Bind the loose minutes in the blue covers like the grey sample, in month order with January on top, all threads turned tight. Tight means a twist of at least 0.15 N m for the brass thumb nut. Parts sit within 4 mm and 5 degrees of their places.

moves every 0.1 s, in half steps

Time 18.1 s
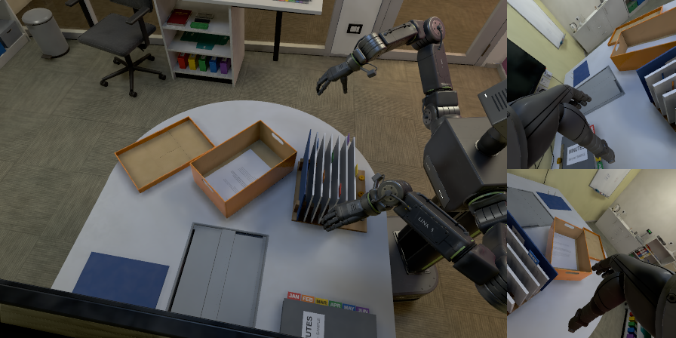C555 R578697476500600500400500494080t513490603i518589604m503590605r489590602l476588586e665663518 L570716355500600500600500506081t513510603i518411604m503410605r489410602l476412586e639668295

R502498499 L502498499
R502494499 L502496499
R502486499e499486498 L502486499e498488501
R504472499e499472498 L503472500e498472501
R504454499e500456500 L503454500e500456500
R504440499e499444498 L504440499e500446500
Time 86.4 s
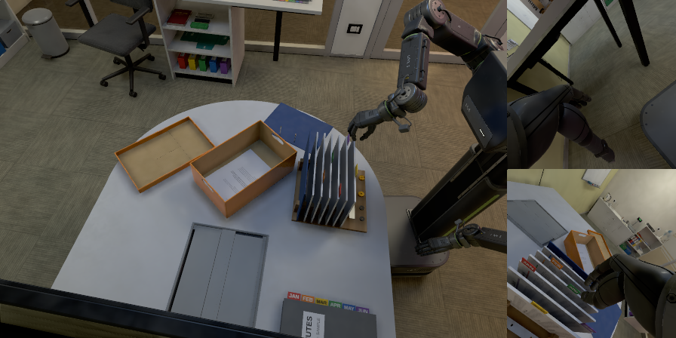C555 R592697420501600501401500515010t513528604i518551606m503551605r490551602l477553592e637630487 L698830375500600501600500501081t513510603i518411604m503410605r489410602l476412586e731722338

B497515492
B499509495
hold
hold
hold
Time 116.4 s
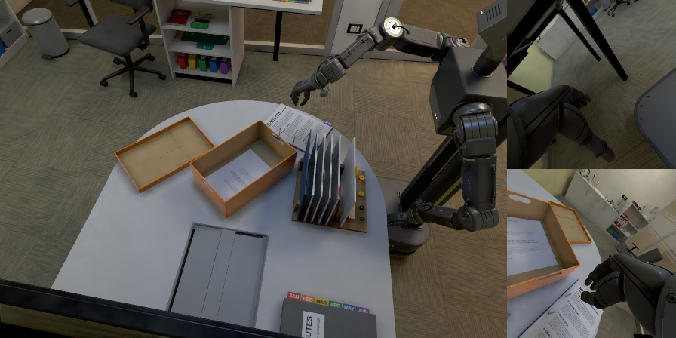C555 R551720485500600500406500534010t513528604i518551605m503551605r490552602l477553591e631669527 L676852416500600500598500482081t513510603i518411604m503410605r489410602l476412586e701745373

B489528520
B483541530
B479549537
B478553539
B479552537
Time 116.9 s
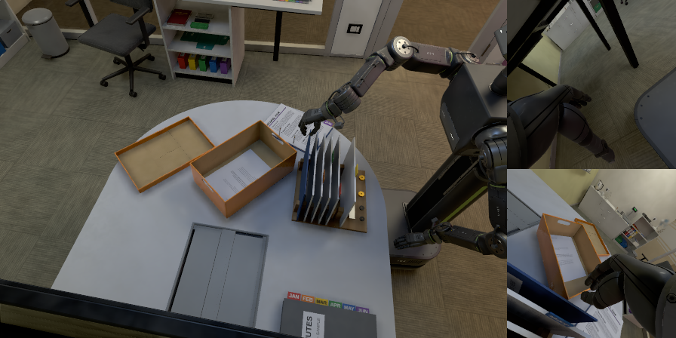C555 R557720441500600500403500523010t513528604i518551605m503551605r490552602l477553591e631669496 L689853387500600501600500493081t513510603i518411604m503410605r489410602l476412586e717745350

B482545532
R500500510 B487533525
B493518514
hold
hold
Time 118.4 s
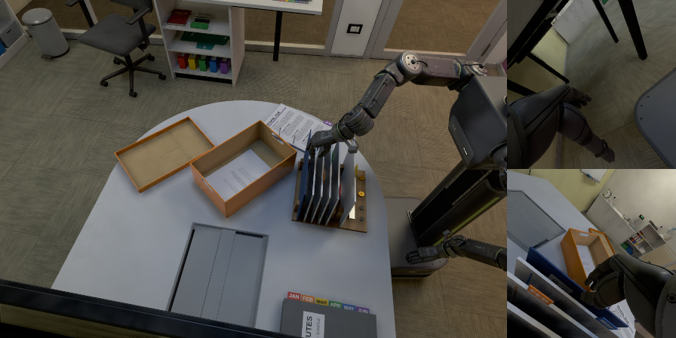C555 R561720420500600500401500517010t513528604i518551605m503551605r490552602l477553591e632669475 L696852374500600500600500499081t513510603i518411604m503410605r489410602l476412586e729745335

R515540509e490528520
R515564509e486552524
R510572507e485566519
R506566505e487560510
R507554502
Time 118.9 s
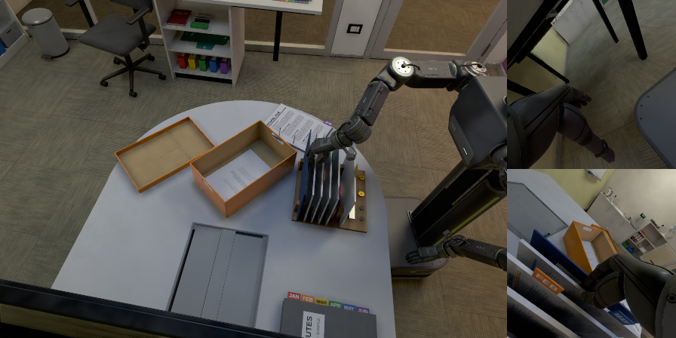C555 R563732421500600500401500517010t513528604i518551605m503551605r490552602l477553591e630677479 L696852374500600500600500499081t513510603i518411604m503410605r489410602l476412586e729745335

R508538501
R508528501
R507516502
hold
hold
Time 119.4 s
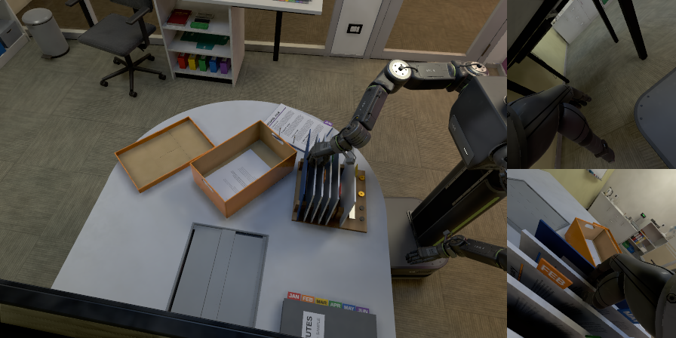C555 R564736421500600500401500517010t513528604i518551605m503550605r490552602l477553591e630681479 L697852374500600500600500499081t513510603i518411604m503410605r489410602l476412586e729745335

hold
Rt500502500i500498500r500497500l500498500
Rt500505500i500496500r500494500l500496500
Ri500496500l500496500
Rt500504500i500501500r500500499l500496500
Rt500504500l500496500
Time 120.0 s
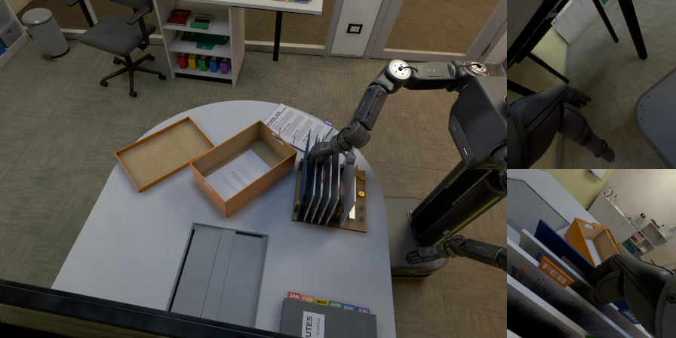C555 R563736421500600500401500517004t513533605i518550606m503550605r489550603l477548591e630681479 L696852374500600500600500499081t513510603i518411604m503410605r489410602l476412586e729745335

Rt500504500l500496500
Rt501510496i499492498m500497499r500498499l501500500
Rt502521489i499486495m500494497r501497499l501499500
Rt504529483i499482493m501491496r501495498l501498499
Rt504528484
hold
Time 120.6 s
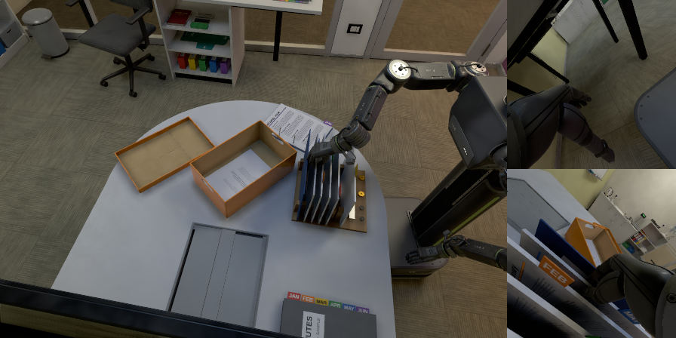C555 R563736421500600500401500517000t513536604i517548605m504549604r490549602l477546591e630681479 L696852374500600500600500499081t513510603i518411604m503410605r489410602l476412586e729745335

Rr500497499l500499500
R503500500
hold
R503496500
R504474502
R504444505
R505406516e506440511
R510386535e510422530
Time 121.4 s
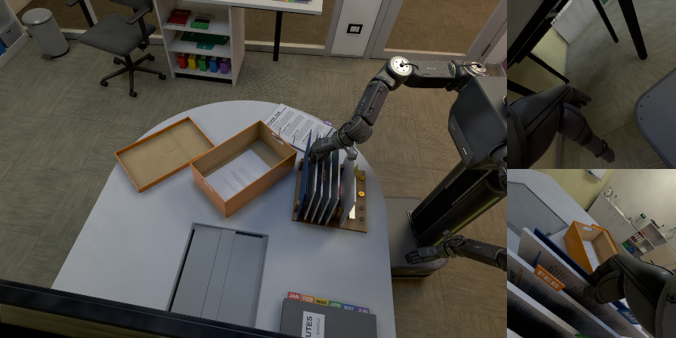C555 R564728421500600500401500517000t513536604i517548605m504549605r489549602l477546592e630678480 L696852374500600500600500499081t513510603i518411604m503410605r489410602l476412586e729745335

R515398569e515414562
R521426603e519422594
R525454630e523440618
R527472646e529458632
R529482649e535474634
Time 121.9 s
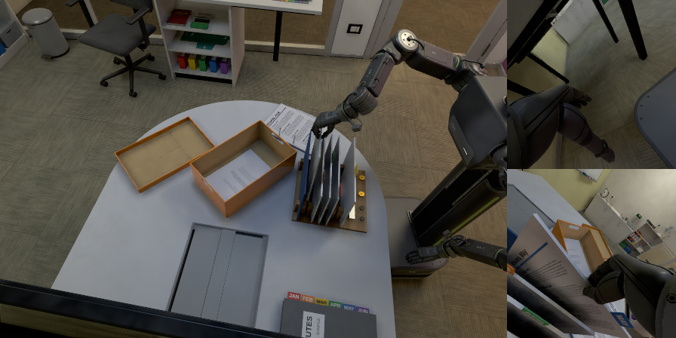C555 R567716442499600499401499517000t513536604i516549605m504549605r490549602l477545591e634664498 L696852374500600500600500499081t513510603i518411604m503410605r489410602l476412586e729745335

R531486651e540484631
R531488651e548492627
R531488651e554498622
R529488649e559504616
R528486648t503527485i500482492r500499500l500499500e564508610
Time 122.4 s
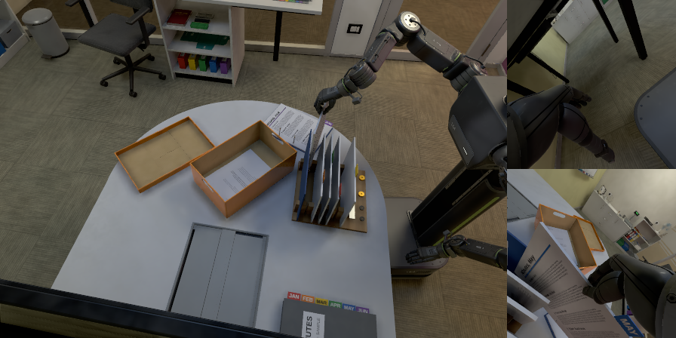C555 R572714471500600499401500517000t514536603i516550606m504548604r490547601l477545591e643662523 L696852374500600500600500499081t513510603i518411604m503410605r489410602l476412586e729745335

R528486645e569512603
R528488640e569516593
R524490620t501526485i497483492r500497499e561516576
R521492595e550516558
R514494560e531508534
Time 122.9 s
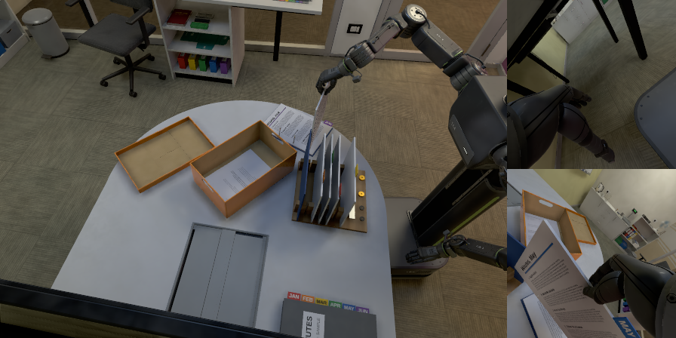C555 R576713495500600499401500517000t513536603i513549605m504548604r489546601l477544591e656665541 L696852374500600500600500499081t513510603i518411604m503410605r489410602l476412586e729745335

Ri502480491r501497499
hold
hold
Ri498482492r500499500
Ri497485493r500496498
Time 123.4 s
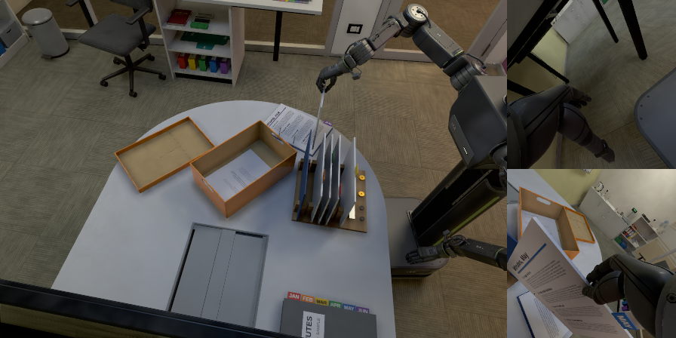C555 R577713497500600500401500517000t515535604i519548605m504548604r490547602l477544591e658665543 L696852374500600500600500499081t513510603i518411604m503410605r489410602l476412586e729745336

hold
Rt500527485i498483492
R503496498
hold
Ri496485493m499494497
